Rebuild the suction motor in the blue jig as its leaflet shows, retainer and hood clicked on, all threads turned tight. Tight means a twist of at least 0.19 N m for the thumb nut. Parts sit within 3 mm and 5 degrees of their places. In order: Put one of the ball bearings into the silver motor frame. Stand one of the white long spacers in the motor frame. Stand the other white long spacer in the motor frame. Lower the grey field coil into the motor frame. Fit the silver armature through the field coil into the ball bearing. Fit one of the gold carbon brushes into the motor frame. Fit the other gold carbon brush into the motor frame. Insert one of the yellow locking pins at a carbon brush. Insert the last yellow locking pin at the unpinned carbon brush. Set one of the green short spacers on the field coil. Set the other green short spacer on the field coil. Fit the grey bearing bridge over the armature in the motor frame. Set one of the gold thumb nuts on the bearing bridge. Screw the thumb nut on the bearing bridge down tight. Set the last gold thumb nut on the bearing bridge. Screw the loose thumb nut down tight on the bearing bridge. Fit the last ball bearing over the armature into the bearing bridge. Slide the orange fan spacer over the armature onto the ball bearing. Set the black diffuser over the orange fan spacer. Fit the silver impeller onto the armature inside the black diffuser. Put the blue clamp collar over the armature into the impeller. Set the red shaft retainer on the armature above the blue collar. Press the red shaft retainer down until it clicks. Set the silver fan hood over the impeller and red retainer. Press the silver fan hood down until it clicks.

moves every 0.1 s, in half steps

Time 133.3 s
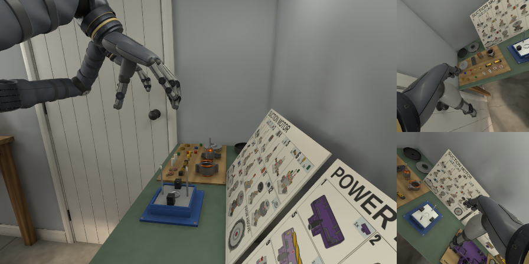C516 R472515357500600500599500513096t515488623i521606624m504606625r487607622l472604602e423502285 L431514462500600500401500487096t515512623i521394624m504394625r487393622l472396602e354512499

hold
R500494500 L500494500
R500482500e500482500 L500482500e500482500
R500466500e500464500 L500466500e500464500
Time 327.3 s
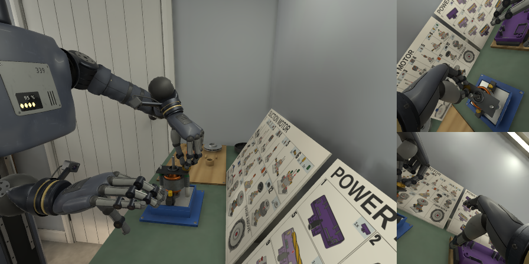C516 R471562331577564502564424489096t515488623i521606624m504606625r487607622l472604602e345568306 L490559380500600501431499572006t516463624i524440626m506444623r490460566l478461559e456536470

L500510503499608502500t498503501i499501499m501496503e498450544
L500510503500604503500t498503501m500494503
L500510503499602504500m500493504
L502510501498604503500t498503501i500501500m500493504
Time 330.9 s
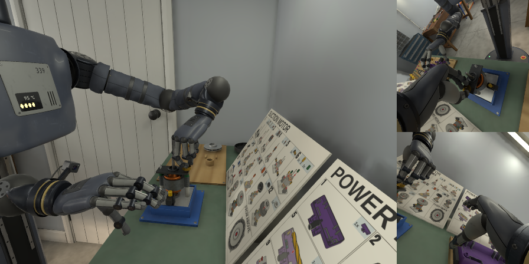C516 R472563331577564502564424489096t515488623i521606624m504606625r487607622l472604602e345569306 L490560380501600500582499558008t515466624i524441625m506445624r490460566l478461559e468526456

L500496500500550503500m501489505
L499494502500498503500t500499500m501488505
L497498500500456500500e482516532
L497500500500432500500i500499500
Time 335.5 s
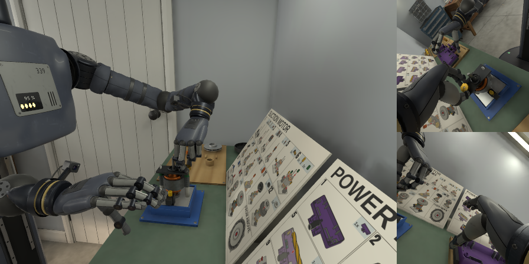C516 R472563331577564502564424489096t515488623i521606624m504606625r487607622l472604602e346569305 L490562380500600500543500590017t516469624i524437625m506436625r490458558l478459552e463528465

L500500500500492500500t500501500i500499500m500499500
L500502500500464500500t500502500i500498500m500498500
L500502500500436500500t500503500i500497500m500497500
L499500502500420500500t500503500i500496500m500496500
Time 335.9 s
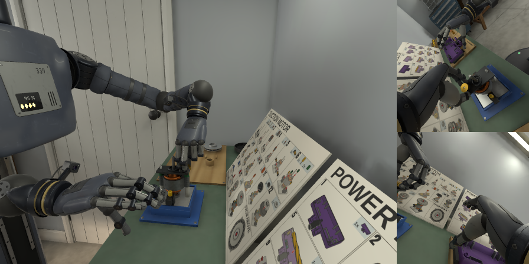C516 R472563331577564502564424489096t515488623i521606624m504606625r487607622l472604602e346569305 L490562380500600501520499598022t516471624i524435625m507434625r490458559l478459553e460529469

L499500502500416500500i500496500
L500502500498418499500i500497500
L500500497498424499500t500501500r500501502l500500501
L498498499500450500500t500502500r500500503l500500502
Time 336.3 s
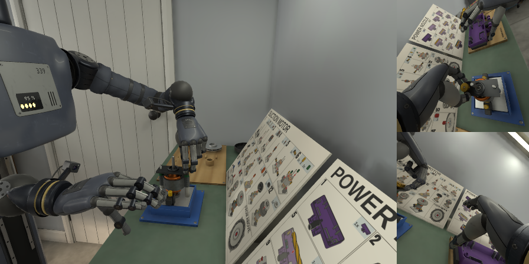C516 R472563331577564502564424489096t515488623i521606624m504606625r487607622l472604602e346569305 L490562380500600500462500593028t515474624i524431625m507431625r490458559l478459554e455530476

Lt500501500r500500502
Lr500500502
Lr500500502l500500502
Lt500496500i499504500m500504500r500501505l501502504
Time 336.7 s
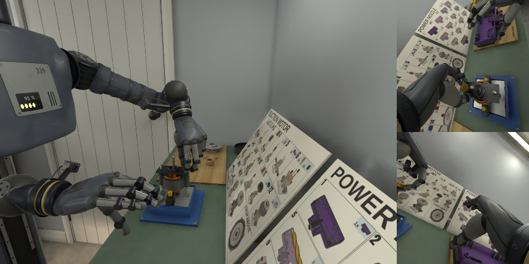C516 R472563331577564502564424489096t515488623i521606624m504606625r487607622l472604602e346569305 L490562380500600500454500589029t515475624i524431625m507431625r490458562l478459556e455530475

Ll501502504
Lt500496500i500504500m500505500
L501500498500502500500t500496499m500502499r500501500
L500500500500508500500t501485496i499507498m499507497r500500497l500499498
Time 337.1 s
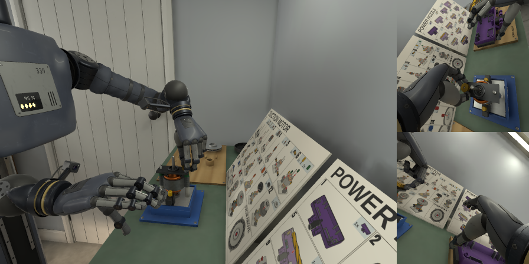C516 R472563331577564502564424489096t515488623i521606624m504606625r487607622l472604602e346569305 L490562380500600501455499589021t516471624i524435625m507435625r490459566l479461560e455530475

L500500500500530500500t502480493i498509497m499509496l501500497
L500500500500554500500r500500497l501499497
L501500498500566500500t501481493i499511497m500509497r500500497l501499498
L500500497500570500500l500500498
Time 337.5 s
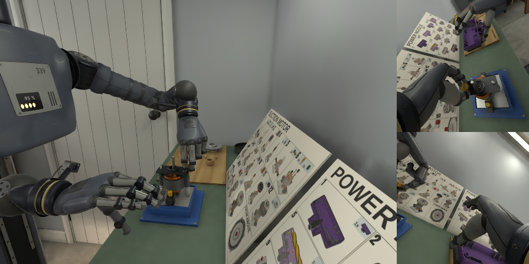C516 R472563331577564502564424489096t515488623i521606624m504606625r487607622l472604602e346569305 L490562380500600501486499599016t518468623i523435625m505437624r490460562l479460556e457529474

L498500499500570500500t499481493i499512496m500509497r500500497l500500498
L498500499500566500500t498480493r500500497l500500498
L498498499500542500500t497478492i498513496l500499498
L498498499500516500500t498475490i498513496m500510496r499499497l500499498
